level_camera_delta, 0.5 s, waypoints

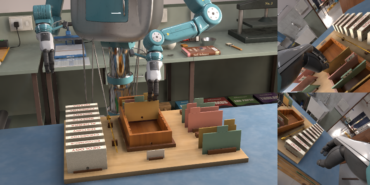R -351 448 1462, 0 100 0, 17 0 -99, 25, tips 15 27 125, 21 66 125, 4 67 125. L 32 553 1396, -6 100 1, -11 -2 99, 0, tips 16 -40 124, 21 -53 124, 4 -53 123. Base. Camera 690, -1 36 93, 100 3 0

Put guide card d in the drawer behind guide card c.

R499500500500500500501t500499499i500500500m500500500 L500521500499500500501t499498499i500504498m500501500 B500500500
